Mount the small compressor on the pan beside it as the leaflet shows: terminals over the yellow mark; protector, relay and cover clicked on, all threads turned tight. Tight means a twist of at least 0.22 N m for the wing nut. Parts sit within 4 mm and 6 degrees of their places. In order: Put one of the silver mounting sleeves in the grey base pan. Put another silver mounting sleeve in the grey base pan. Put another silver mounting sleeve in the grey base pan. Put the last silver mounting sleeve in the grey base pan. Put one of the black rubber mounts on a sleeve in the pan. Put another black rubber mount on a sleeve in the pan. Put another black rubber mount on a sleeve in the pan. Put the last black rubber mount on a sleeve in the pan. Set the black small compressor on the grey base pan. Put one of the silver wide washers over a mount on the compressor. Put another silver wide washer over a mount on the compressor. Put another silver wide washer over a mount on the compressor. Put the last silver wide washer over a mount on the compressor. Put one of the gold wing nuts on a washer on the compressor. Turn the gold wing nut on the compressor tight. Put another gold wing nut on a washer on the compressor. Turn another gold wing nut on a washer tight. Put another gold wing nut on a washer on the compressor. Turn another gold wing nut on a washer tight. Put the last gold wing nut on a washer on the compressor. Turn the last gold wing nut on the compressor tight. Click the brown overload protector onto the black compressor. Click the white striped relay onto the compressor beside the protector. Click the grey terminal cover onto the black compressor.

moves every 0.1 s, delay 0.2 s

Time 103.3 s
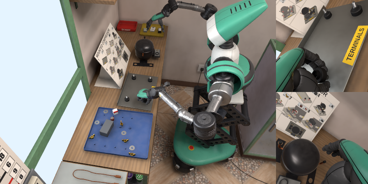C547 R535703594500600500403500525096t515488623i521606624m504606625r487607622l472604602e633682620 L515757467498600502567503426017t515471623i523437625m506440624r490458559l479459554e576693377

Lt500515501i500485501m500483501
Lm500489501r500502503l501502503
Lr500500502l501501502
Lr500500502
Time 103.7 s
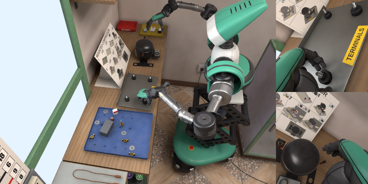C547 R535703594500600500403500525096t515488623i521606624m504606625r487607622l472604602e633682620 L515757467498600502567503426044t515483624i523424626m506424625r490459563l478460557e576693377

Ll500500501
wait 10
Ri501500500r500492501l500498501
Ri502500500m501500500r500462496l502480507
Rm502500500r502437471l505448498
Ri502500500m502500500r502445450l507438471
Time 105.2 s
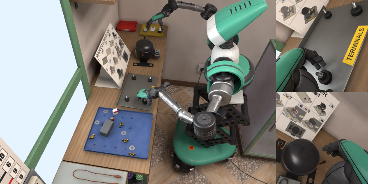C547 R535703594500600500403500525096t515488623i521606624m504606625r487607622l472604602e633682620 L515757467498600502567503426054t515488624i523419626m506419625r490459566l479461559e576693377

Rr502472451l505457452
Rr501495472l502486460
Rl501499484
Rr500501497l501500498
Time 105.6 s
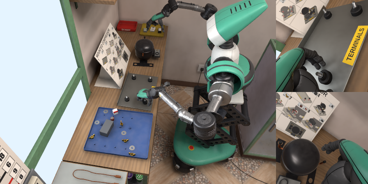C547 R535703594500600500403500525096t515488623i524605624m506606625r490540577l479539579e633682620 L515757467498600502567503426054t515488624i523419626m506419625r490459566l479461559e576693377

R496504501497499500500t500505501i500491501m500494500r500500498l500500498 L500493501t501497500i500501500m500501500
R489512503493499500500t500511501i500486501m500489500l500501497 L500480502500499500500t501493500i500503500m500503500r500500498l500499498
R481520505489498500500t500511501i500486500m500488500 L499470510501497499500t500498500i500501500m500501500r500501500l501500500
R477525506486497499500t500513500i500489500m500488500 L498466524502494498500r500500501l500500501
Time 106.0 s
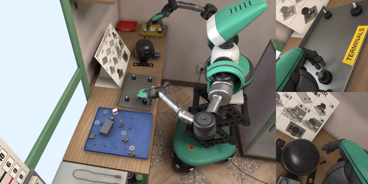C547 R534703594500600499403500525096t515489623i524603625m506605625r490540567l479538562e633682620 L515757467498600502567503426053t515488624i523419626m506419625r490459566l479461559e576693377

R476526507486497500500t500512500i500488500m500488500 L498468537502492497500l500500501
R478525507487497500500t500513500i500494500m500488500 L497471545502490496500
R484518505490498500500t500506500i500495500m500490500 L497473549503489495500e461497533
R493509502t500505500i500497500m500495500 L498474550503488495500e462494536
